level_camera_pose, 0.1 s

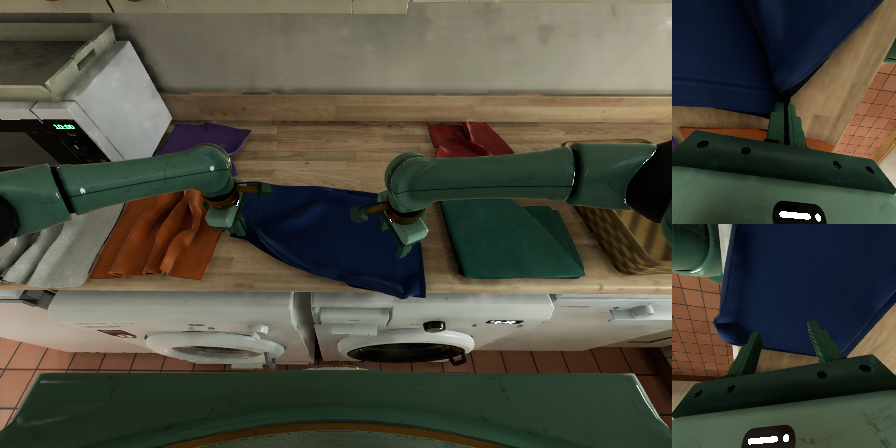R 127 534 317, 3 100 8, -39 -6 92, 64. L -230 569 365, 1 100 0, -9 0 -100, 3. Base. Head 0 56. Camera 1520, 0 83 56, 100 0 0
R532634329503600508461494592064 L443642341501600500491500400003 B500500500 E500500

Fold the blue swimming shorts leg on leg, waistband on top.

R531634324503600505474495596064 L443642341500600500491500400000
